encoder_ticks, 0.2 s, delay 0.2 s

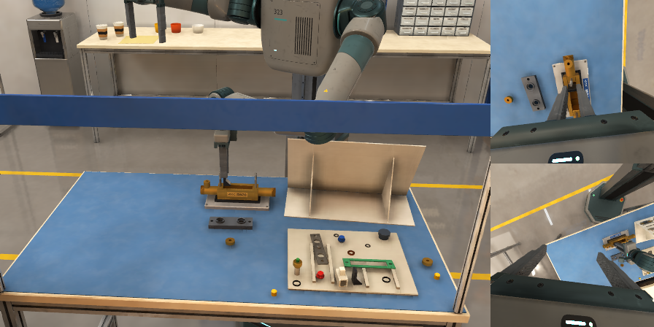R joints 112 80 -80 127 -67 112 -128, 384 -436 519, 0 0 -100, 0 100 0, 128. L joints 59 7 -91 103 -121 93 36, 432 -84 113, 0 0 -100, -87 -49 0, 22. Torso joints 929. Base. Camera 1619 788 889, -74 -49 -45, -55 83 0
3320,2957,1140,3491,1288,3327,591,128,2721,2123,1013,3224,672,3102,2455,22,929,0,0,2048

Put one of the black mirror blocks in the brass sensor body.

3320,2957,1140,3491,1288,3327,591,128,2712,2123,1005,3211,661,3090,2447,17,929,0,0,2048
